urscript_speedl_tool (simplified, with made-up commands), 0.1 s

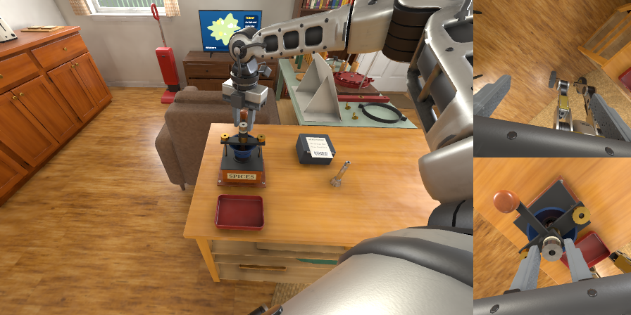R 21 321 454, 0 100 0, 87 0 -50, 34. L -426 123 127, 0 100 0, 89 0 45, 110. Base. Head -27 46. Camera 550, 0 72 70, 100 0 0

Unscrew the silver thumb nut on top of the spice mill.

right: speedl(in_tool([-0.002, 0.004, -0.001, -0.01, -0.01, 2.25]), a=5)
right: rq_move(176)
left: speedl(in_tool([0.000, 0.000, 0.000, 0.00, 0.00, 0.00]), a=5)
left: rq_move(0)
set_base([0.000, 0.000, 0.00])
set_head([0.00, 0.00])
